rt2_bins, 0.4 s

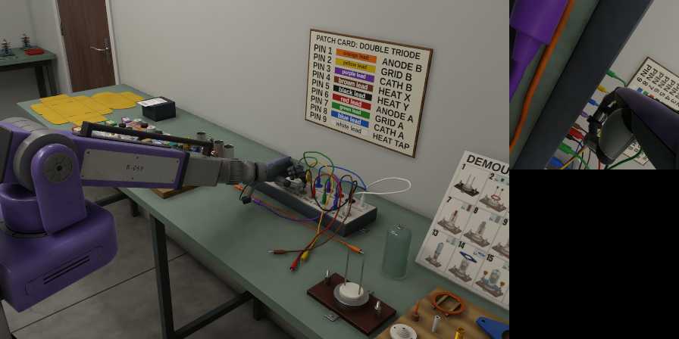R 758 -161 76, 26 -95 -17, 97 26 1, 0, tips 19 37 103, 20 59 104, 7 32 70, -8 28 64, -17 31 56. Base. Camera -298 -803 708, 70 56 -43, 63 -78 1

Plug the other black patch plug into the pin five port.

0 128 128 124 128 128 128 255 128 127 129 128 128 128 128 128 128 128 128 128 128 128 128 128 128 128
